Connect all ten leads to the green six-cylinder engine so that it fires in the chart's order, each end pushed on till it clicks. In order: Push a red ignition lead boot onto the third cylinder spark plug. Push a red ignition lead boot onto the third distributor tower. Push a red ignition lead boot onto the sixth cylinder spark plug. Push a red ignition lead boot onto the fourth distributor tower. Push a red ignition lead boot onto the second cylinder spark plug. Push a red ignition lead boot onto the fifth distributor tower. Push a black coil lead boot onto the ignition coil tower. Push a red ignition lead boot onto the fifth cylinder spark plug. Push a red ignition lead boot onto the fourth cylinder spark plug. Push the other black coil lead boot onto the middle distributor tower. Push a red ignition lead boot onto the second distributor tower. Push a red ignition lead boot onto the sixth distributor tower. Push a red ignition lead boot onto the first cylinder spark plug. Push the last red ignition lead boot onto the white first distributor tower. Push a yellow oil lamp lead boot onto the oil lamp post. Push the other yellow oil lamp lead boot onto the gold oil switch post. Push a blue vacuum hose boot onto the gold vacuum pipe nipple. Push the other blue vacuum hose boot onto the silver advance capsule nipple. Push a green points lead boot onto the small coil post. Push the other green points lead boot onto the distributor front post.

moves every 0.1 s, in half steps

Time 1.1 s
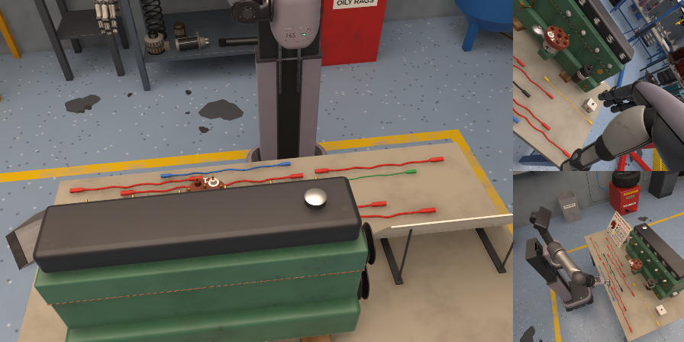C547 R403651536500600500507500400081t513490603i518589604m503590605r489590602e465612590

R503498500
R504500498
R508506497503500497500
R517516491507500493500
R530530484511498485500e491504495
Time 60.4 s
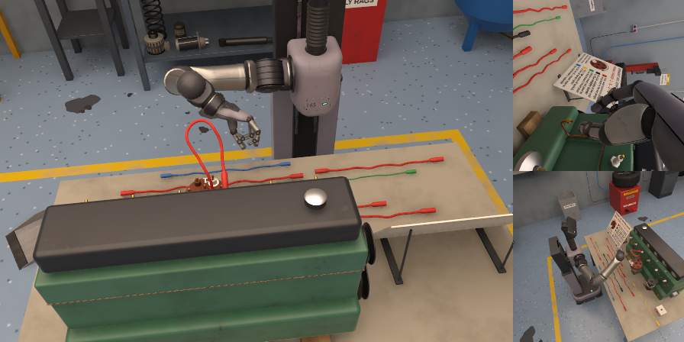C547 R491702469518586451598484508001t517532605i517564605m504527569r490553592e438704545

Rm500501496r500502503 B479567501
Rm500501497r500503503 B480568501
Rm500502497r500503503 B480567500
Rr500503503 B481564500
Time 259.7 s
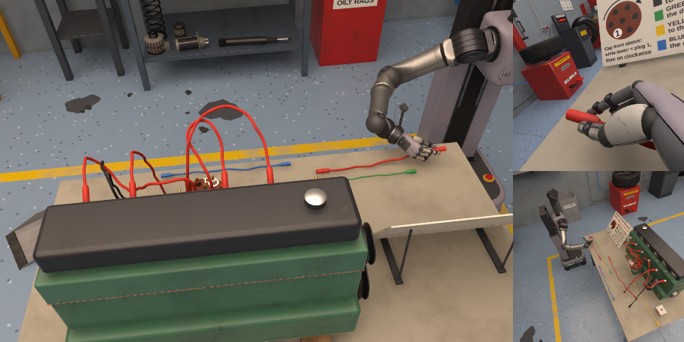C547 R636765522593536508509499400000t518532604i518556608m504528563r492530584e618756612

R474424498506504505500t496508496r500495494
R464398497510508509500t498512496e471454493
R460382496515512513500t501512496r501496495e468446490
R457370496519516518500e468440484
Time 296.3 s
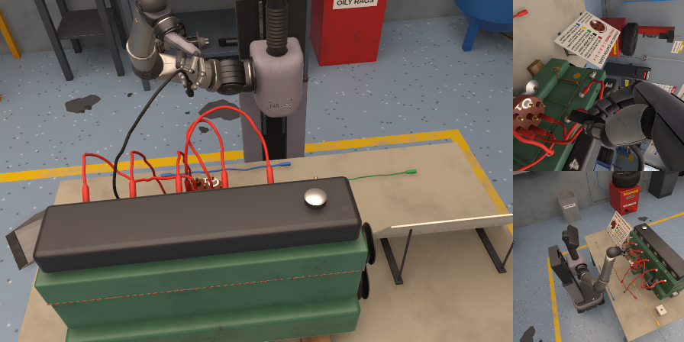C547 R455660477487578438598503482008t514536603i518556606m505557607r491532549e417685539

R517528491
R527558482497498500500
R532592477
R530612479
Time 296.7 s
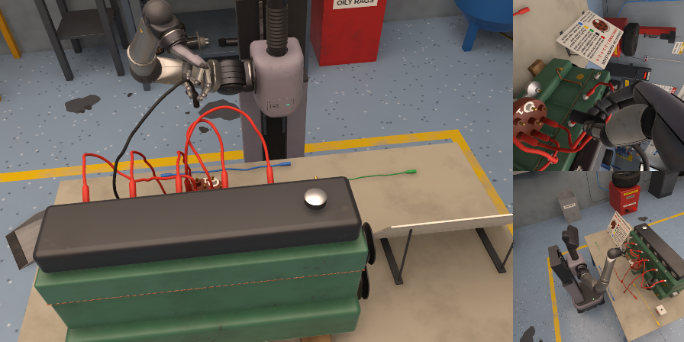C547 R458669474487577437598503482008t514536603i518556606m505557607r491532549e414689539

R523614478
R520606472500498500500
R515588454
R510570436
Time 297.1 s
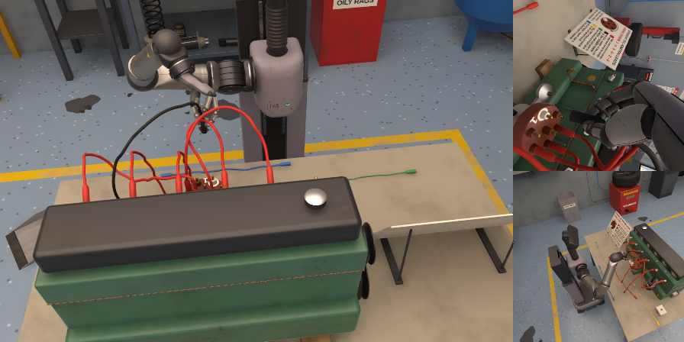C547 R461685469487577437598503483007t514536603i518556606m505557607r491532549e410698541

R505554423
R502544415
R500540411
R500538408e521498459
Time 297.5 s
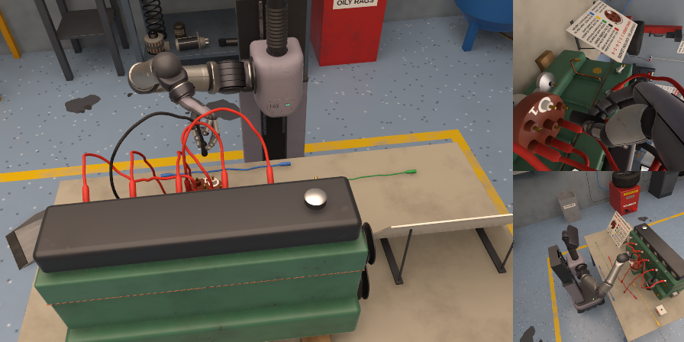C547 R461692456487577437599503483007t514536603i518556606m505557607r491532549e412698538

R500538405e525498455
R500536411
R501526436
R503514464
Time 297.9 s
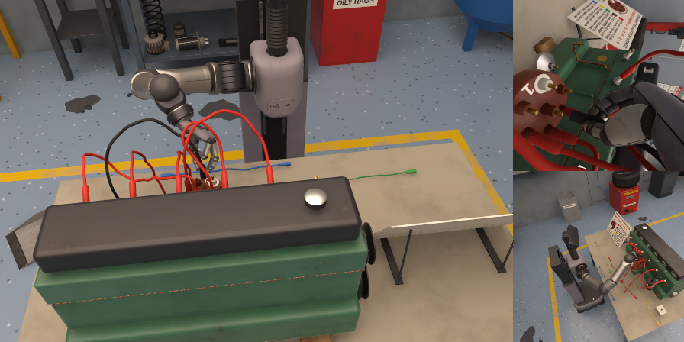C547 R461697444487577438599503483007t514536603i518556606m505557607r491532549e415697531

hold
hold
hold
hold
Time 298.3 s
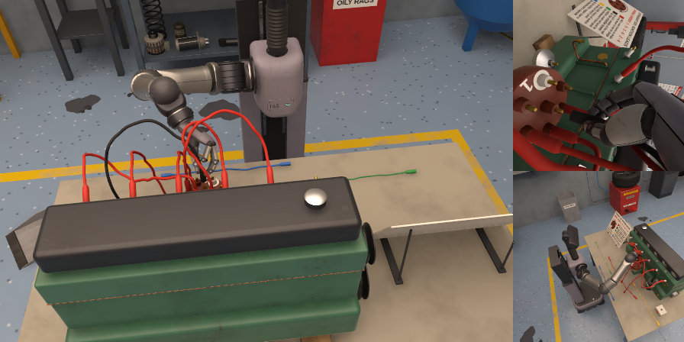C547 R461698442487577437599503483007t514536603i518556606m505557607r491532549e416697530

hold
hold
R500508503494500492500
R499516504488500486500
R497520503488500486500
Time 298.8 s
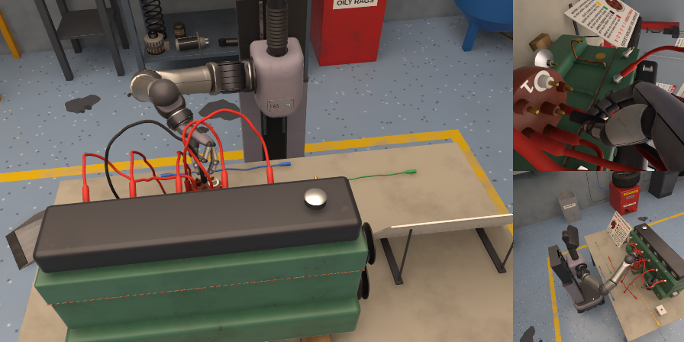C547 R461699442490575435599498483007t514536603i518556606m505557607r491532549e415699531

R497520503
R501518501
R503518500
R501518501
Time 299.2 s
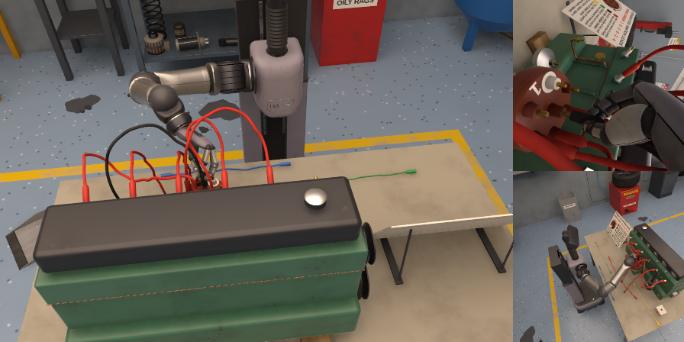C547 R461702442492574433598495483007t514536603i518556606m505556607r491532549e413701533

R501518501
hold
hold
hold
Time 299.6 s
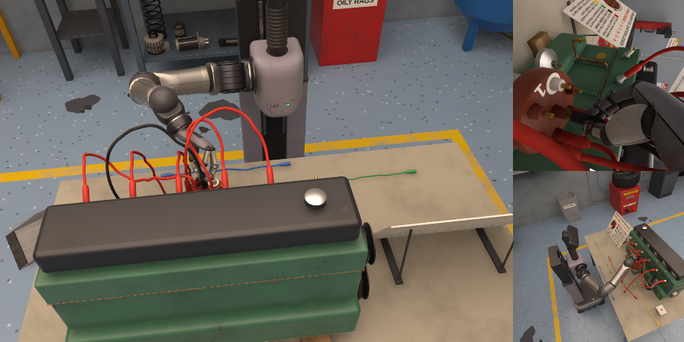C547 R460703443492573432598495483007t514536603i518556606m505556607r491532549e412702534

R501508499
hold
hold
Rt499501499i502495498m500494497r500502506
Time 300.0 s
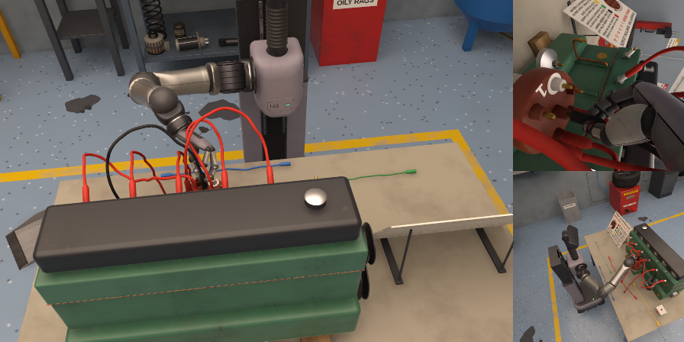C547 R460704443492573432598495483007t514536603i518556606m505556607r491532549e412702534

Rt500511495i501489497m500488495r500502504
Rt502522488i499483494m499483492r500502501
Rt503527486i498483494m499482492
Rr500500498
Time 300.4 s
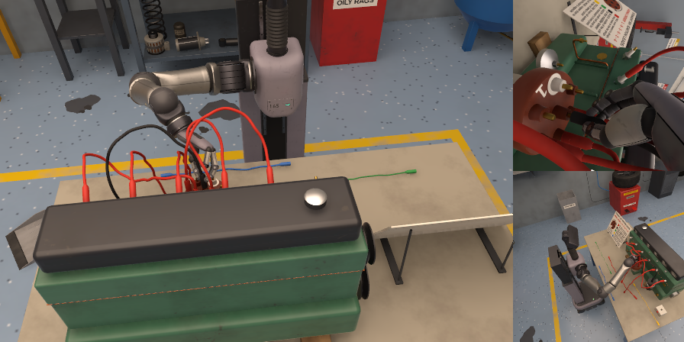C547 R461704443492573432598495483006t514535603i520554605m504555606r491534551e412702534

R501504499t503526486r500500498
R501506499
R501510499r500501498
R501516499
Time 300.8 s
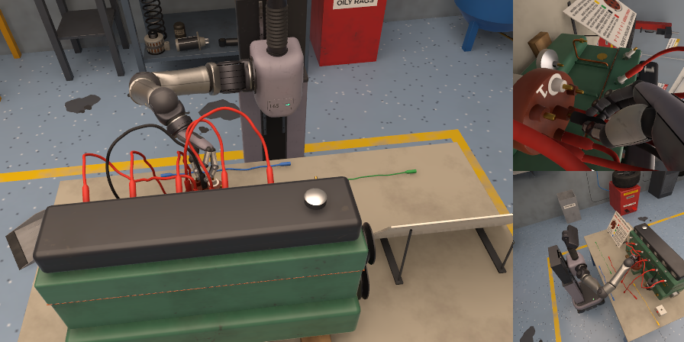C547 R461704443492573432598495483006t514535603i520553605m504555606r491534549e412702534

R501522496
R501528496r500501498
R500532494
R501536493
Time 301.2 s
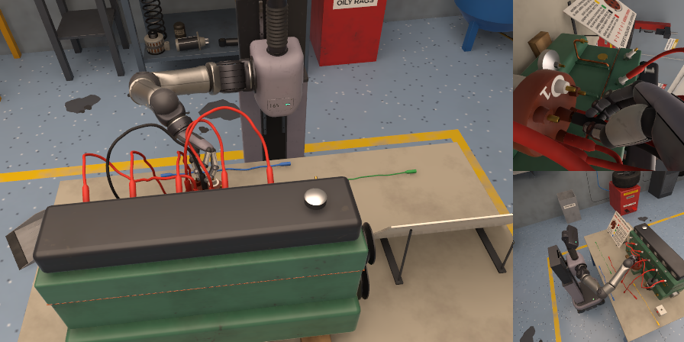C547 R461705443493572432598494483005t513535603i520552605m504555606r491535548e411703535

R500534492
hold
hold
R500526492
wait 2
R500520492
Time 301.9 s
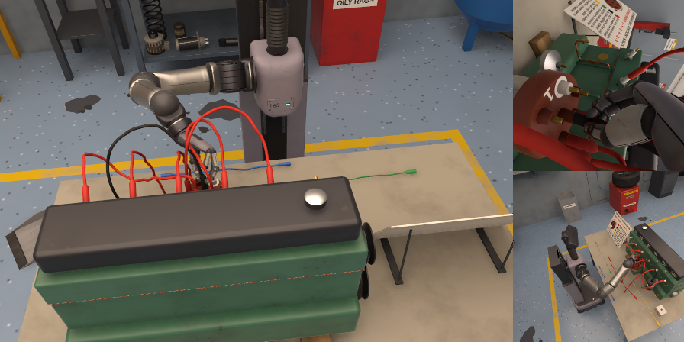C547 R461706443493572431598494483005t512536603i520552605m504555606r491535547e411704535

R500512492
R501506493
R500500494
R500494494
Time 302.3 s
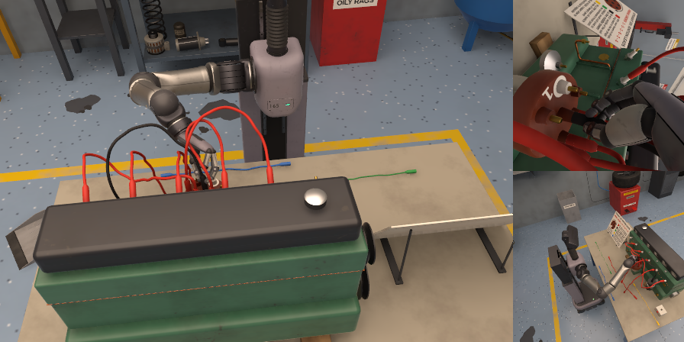C547 R461706443492573432598495483005t513536603i520552605m504555606r491535547e411703535

R501488496
hold
hold
R501490499
hold
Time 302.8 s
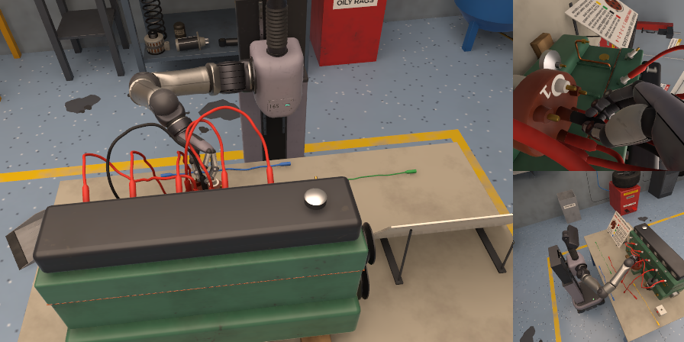C547 R461705443492574433599496484005t514535604i521552605m504555606r491535547e412702534

hold
Rr500501500
Rt501517492i498491497m500488494r500500502
Rt499499498i499500499m501497497r500499504
Rt498486501i500506501m501503499r500500506
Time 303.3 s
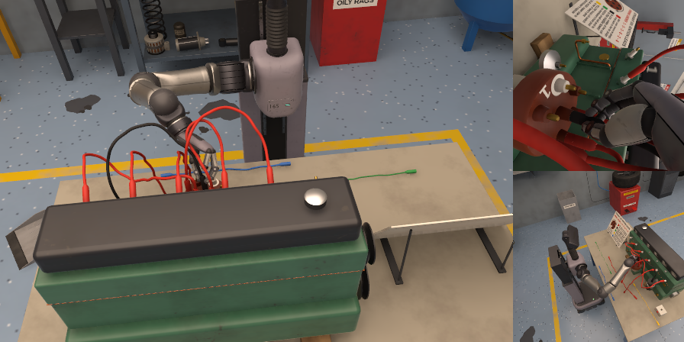C547 R461705443492574433599496483007t515534604i521553605m505555606r491535548e412702534

Rt498484501i500506500m501504499r500498507
Rt498485501i499506500m500504499r500499507
Rt499493500i499503500r500499506
Rt500499500i499501500
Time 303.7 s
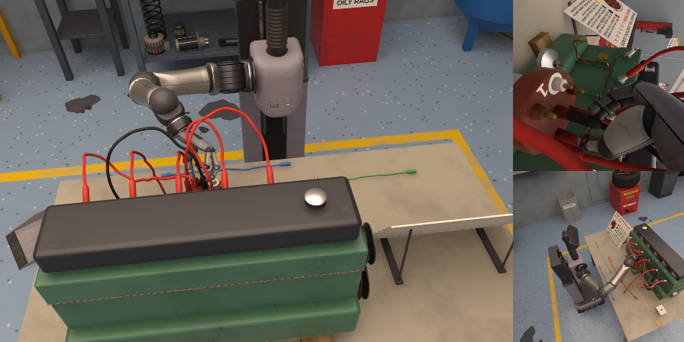C547 R460704443492574433598495483028t512519604i520559605m505559605r492533556e412702534

Rm500499500
R503500500500500500500i500499500
hold
R503500503r500501500
R502498507r500501499
R504492517
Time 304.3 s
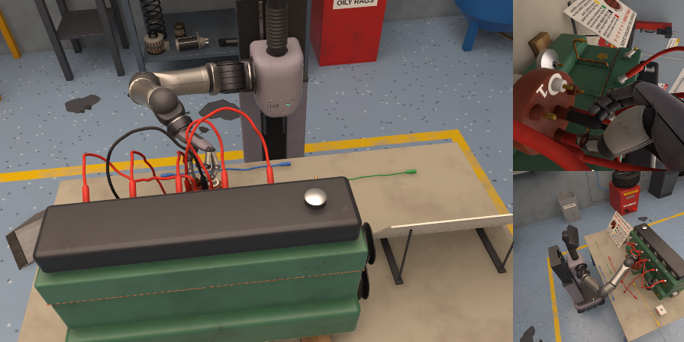C547 R461704443492573433598495483027t512520604i520559605m505559605r492534557e412702534

R506486529r500500499
R507478552m500499500
R506476573
R500482595501502499500r500500499
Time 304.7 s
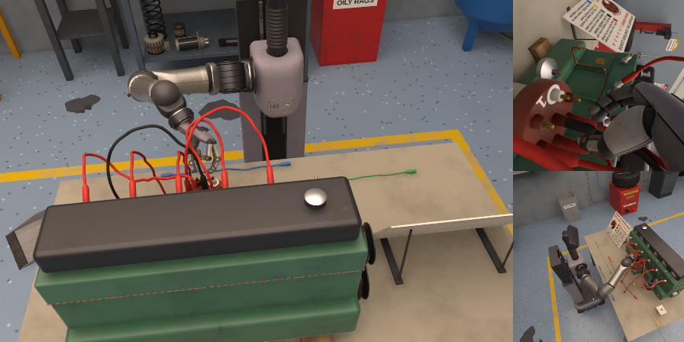C547 R461702449492573433598495483026t513520604i520559605m505558605r492534556e410703538

R491496611503502497500
R475522610504504496500m500501500
R459550601
R443580583506504497500
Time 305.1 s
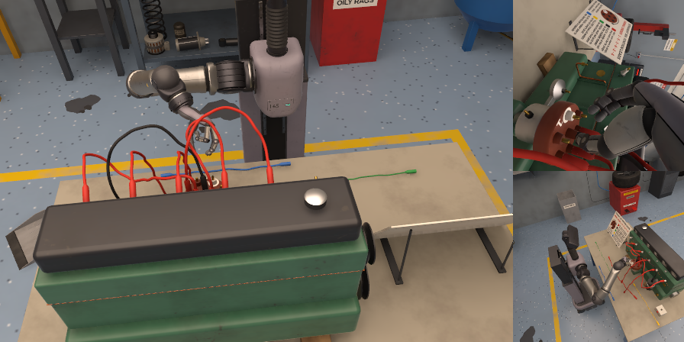C547 R458704465492574433598494481026t513520604i520559605m505559605r492534555e405710549

R432602568506502497500
R428614559507504495500e491586605
R425620556
R423620555506504497500
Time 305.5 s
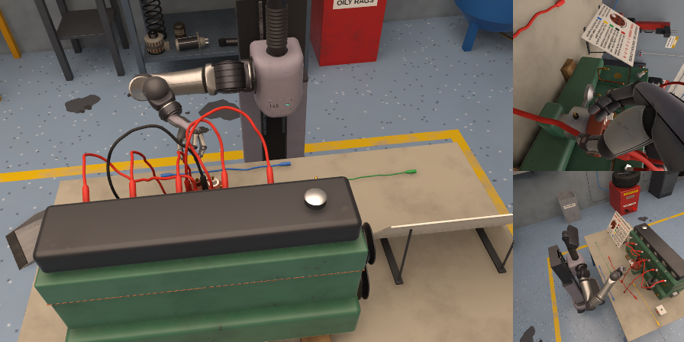C547 R447720476493576435598492480027t513520604i520559605m505559605r492534555e403724565

R422620553506504497500
R422620553506504497500
R422622553506504497500
R423620555506504497500
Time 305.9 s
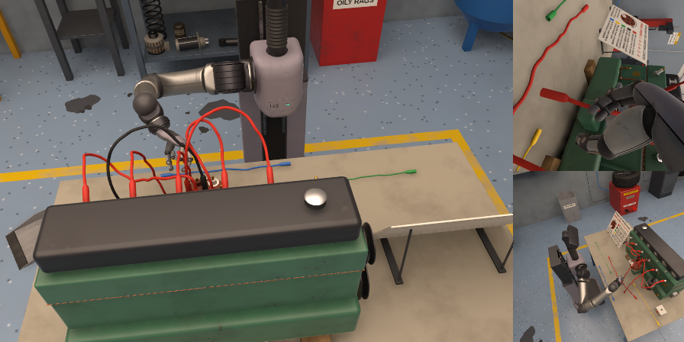C547 R435739484493578437597491477027t513520604i520559605m505559605r492534555e406735581

R427616550506504497500
R447584538
R470550521
hold
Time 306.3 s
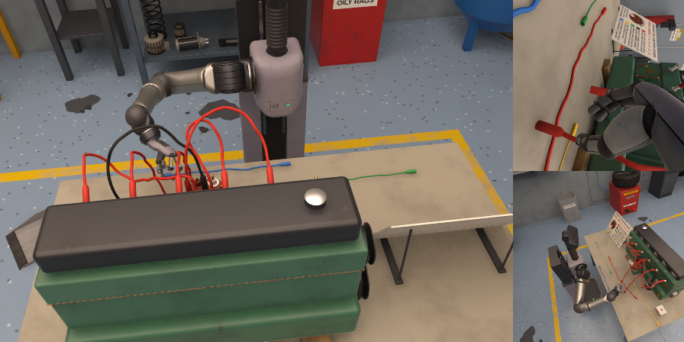C547 R425754491493579439596489476027t513520604i520559605m505559605r492534555e411741591

hold
hold
hold
R501522493500500503500t500498500i500502500m500502500
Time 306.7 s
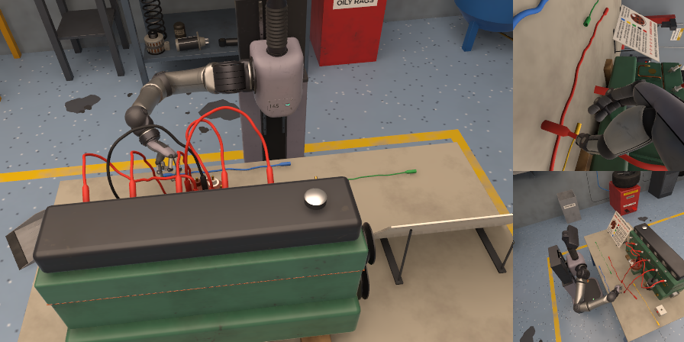C547 R425755491493579439596490476027t513520604i520559605m505559605r492534555e411741591

R502544486497498506500
R502562477496496507500
R502566474496496507500
R500554473
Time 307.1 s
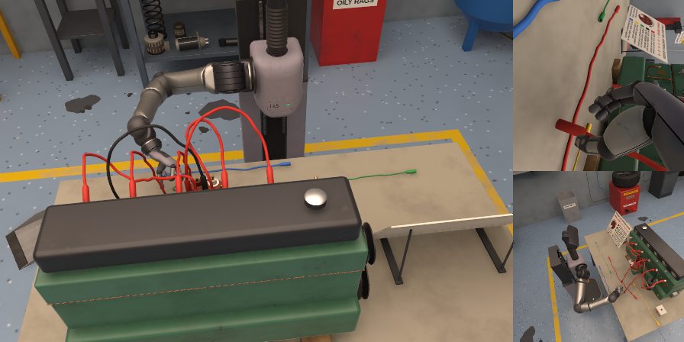C547 R425763488492578438597492477030t512518604i520561605m505561605r492534555e411741590

R499542472499498504500
R497528470
R496520472e493504475
R498512479e495504482
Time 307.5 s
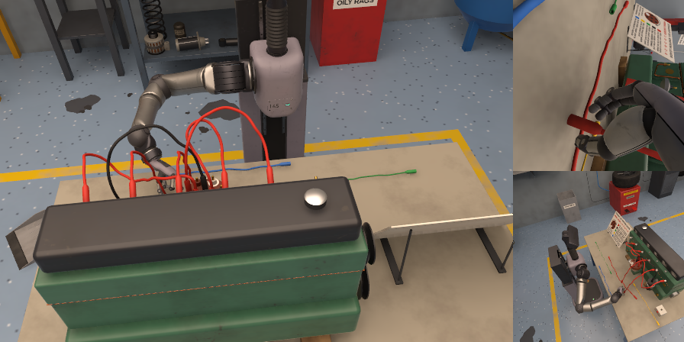C547 R424768483491578438597494478030t512518604i520561605m505561605r492534555e410741587

hold
hold
hold
hold
Rt501513501i498494501m498493501r500498495
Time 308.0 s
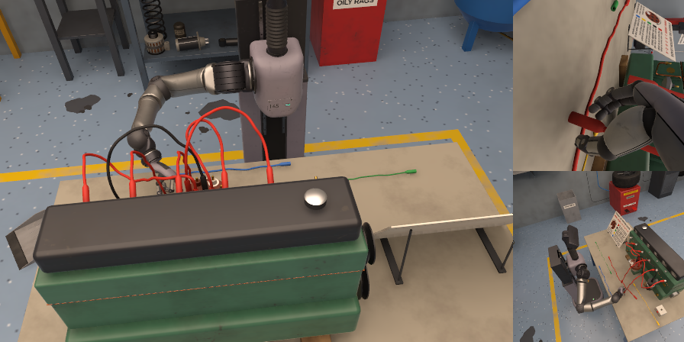C547 R424769482491578438597494478030t512518604i520561605m505561605r492534555e409741586

Rt501514500
Rt502516499i498493500m498492500
Ri499494499r500499497
Rt501507498
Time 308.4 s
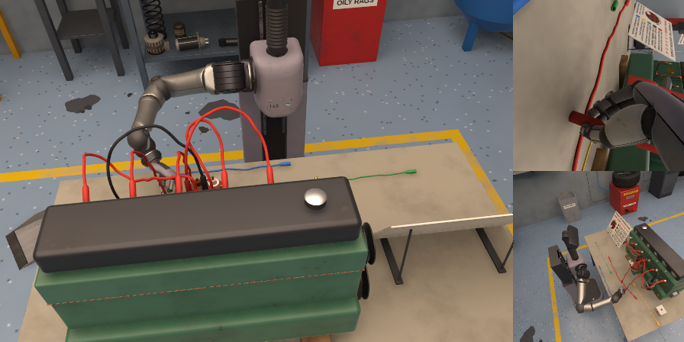C547 R424769482491578437597494478010t514531605i518555606m503554606r492532550e409741586

Rt501510497i500493498m500497499
Rt501514495m501496498
Rt501517493m501494497
Rt501519492m501493497
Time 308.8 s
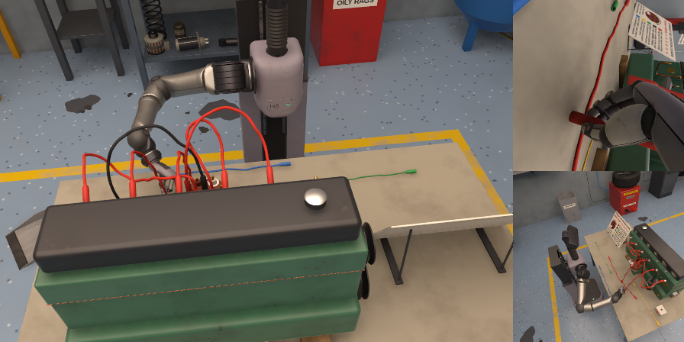C547 R424769482491578438597494478008t514533604i518555606m504554605r492532549e409741586

Rt500520492m501492497
Rt500522490m501491496
hold
hold
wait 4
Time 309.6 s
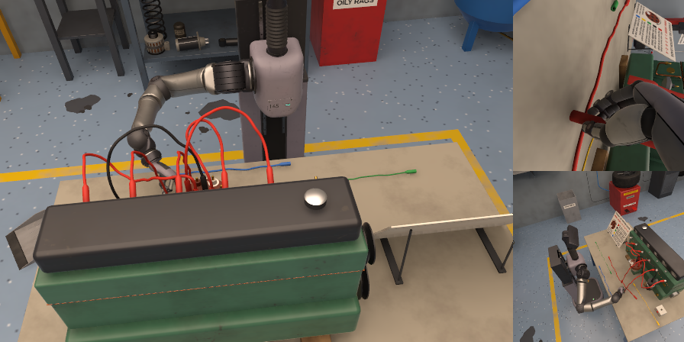C547 R424769482491578438597494478008t514535604i518556606m504555606r492532549e409741586

hold
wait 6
Rt496502499m498495499
Rt495503498m498493498
Rt495504498m498491497
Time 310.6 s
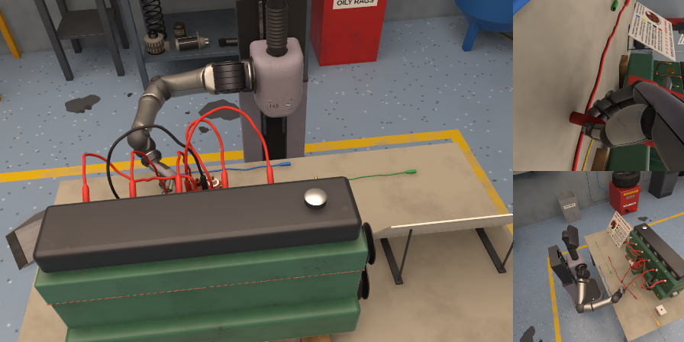C547 R424769482491578438597494478009t513534604i518555606m503555606r492532549e409741586

Rt498509496m500490496
Rt500515494m502490496
Rt502519492
R501492499
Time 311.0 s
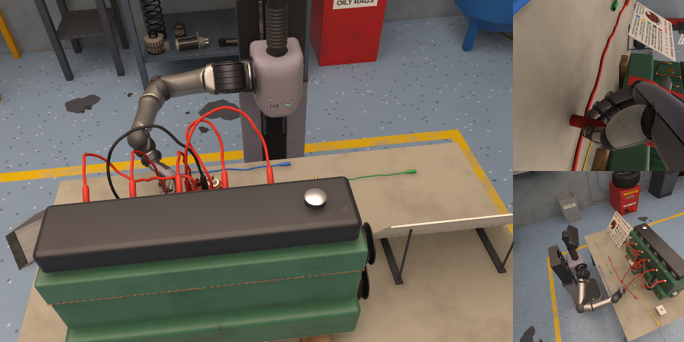C547 R424769482491578438597494478008t510532604i518552605m502552606r492532549e409741586

R500468500t500507499m501500500
R500436503499502501500t500510498m502499499
R499402507t501514496m502498498
R498380511499504501500t503518494m502496497
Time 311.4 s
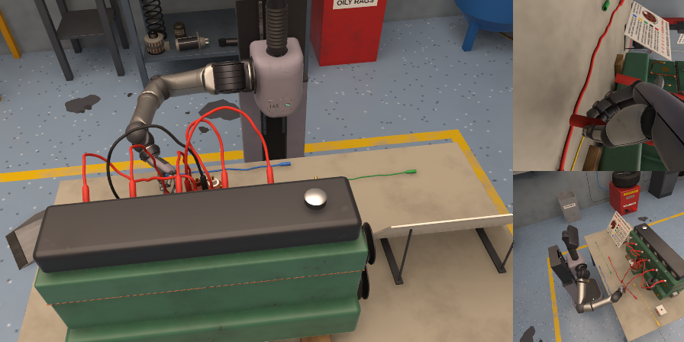C547 R424762483490577437597494477009t510533605i518553606m504555606r492532549e409740585

R496362513t504520491m501493496
R494354516501504501500m500490496
R492348517501504501500
R492346517501506501500
